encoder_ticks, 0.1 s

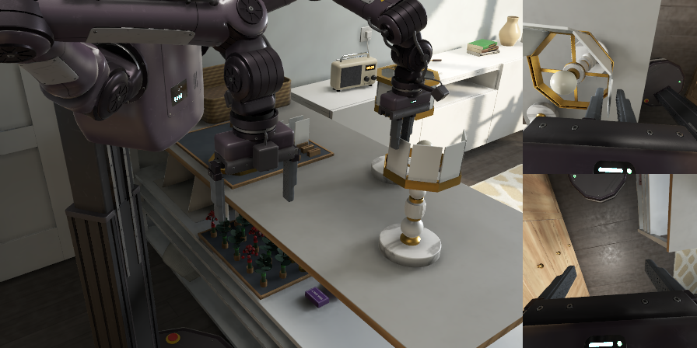R joints 160 54 -144 125 -78 33 -169, 384 -279 1160, 0 0 -100, 69 72 0, 110. L joints 115 28 -121 78 -76 25 -84, 574 198 1077, 0 0 -100, -66 -75 0, 20. Torso joints 805. Base. Camera 613 -943 1594, -27 83 -48, 95 31 -1
3865,2665,413,3475,1166,2424,122,110,3354,2361,668,2938,1188,2331,1096,20,805,0,0,2048

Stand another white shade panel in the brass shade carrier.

3864,2665,413,3476,1166,2423,123,110,3421,2357,626,2953,1189,2387,1096,20,806,0,0,2048
